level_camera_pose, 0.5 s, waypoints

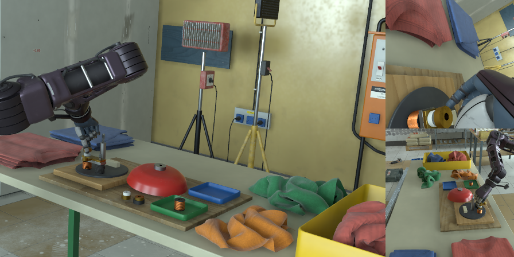R -294 400 1536, 26 96 1, -7 1 100, 18, tips 13 18 104, 12 61 105, 6 37 62, -8 34 54, -18 33 49. Base. Camera 505, 2 20 98, 100 -7 0
R427600634526596501493501600018t500500500i500500500m500500500r500500500l500500500 B500500500

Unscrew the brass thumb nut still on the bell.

R427600635514597478585500553019r500500501l501500501
